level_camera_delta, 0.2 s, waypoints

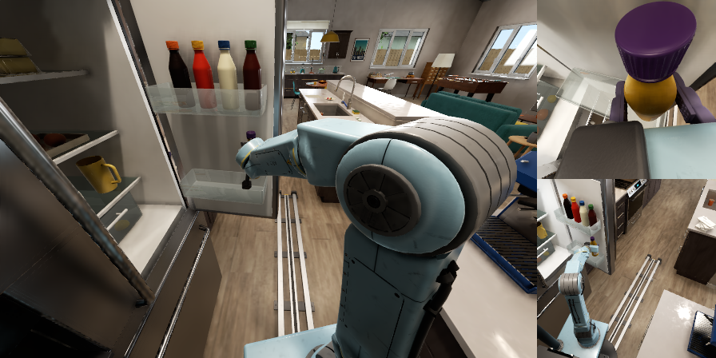R -83 286 559, -28 38 88, 95 0 30, 50. Base. Head -10 35. Camera 632, 0 57 82, 100 0 0

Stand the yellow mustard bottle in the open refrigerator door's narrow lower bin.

R470565510500499500498 B500500501 E499501
